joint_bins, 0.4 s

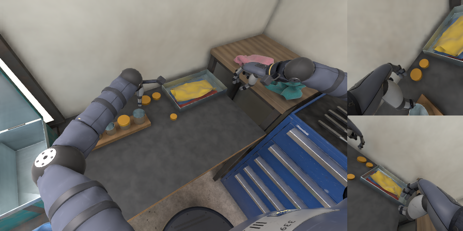R joints 75 67 -73 119 52 -59 48, 560 -253 213, 21 4 -98, 96 19 21, 23, tips 15 28 125, 24 66 126, 6 65 125, -10 40 66, -21 39 60. L joints 73 30 -77 73 53 -59 37, 698 148 102, 0 0 -100, -98 18 0, 69, tips 15 -5 124, 24 -88 126, 6 -89 126, -10 -40 66, -22 -38 59. Torso joints 687. Base. Camera 170 213 665, 55 -26 -80, -33 -94 8

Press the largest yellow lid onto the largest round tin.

128 128 128 128 128 128 128 60 128 128 128 128 128 128 128 128 128 128 128 128 128 128 128 129 92 134 56 161 154 54 185 128 128 128 128 128 128 128 128 128 128 128 128 128 128 128 128 128 128 128
